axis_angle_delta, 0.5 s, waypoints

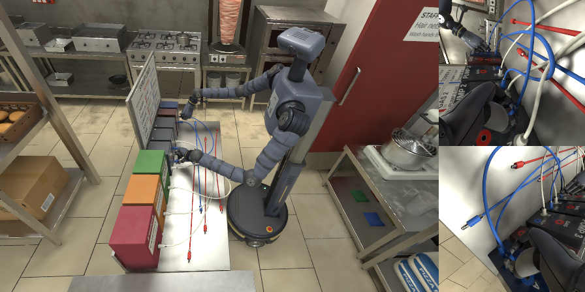R 663 -298 86, 66 -33 -68, -8 86 -50, 2, tips 15 35 124, 17 59 125, 6 45 63, -10 43 56, -22 42 51. L 618 107 50, 67 9 -73, -13 99 0, 3, tips 15 -34 124, 16 -58 125, 7 -45 63, -10 -43 56, -22 -42 51. Base. Camera 366 924 1002, 1 -72 -70, -100 -7 6

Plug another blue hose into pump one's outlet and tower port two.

right position: 1.7 0.0 0.3; rotation: -0.17 0.44 0.88 3.1; gripper: 0.0; thumb: 0.5 3.6 -1.9; index: 0.7 -3.7 -2.2; middle: 0.0 0.0 0.0; ring: 0.0 0.0 0.0; little: 0.0 0.0 0.0
left position: 1.8 0.8 0.0; rotation: -0.08 -0.12 -0.99 3.0; gripper: 0.0; thumb: 0.5 -3.8 -2.0; index: 0.8 3.7 -2.2; middle: 0.0 0.0 0.0; ring: 0.0 0.0 0.0; little: 0.0 0.0 0.0
base: 0.0 0.0 0.0
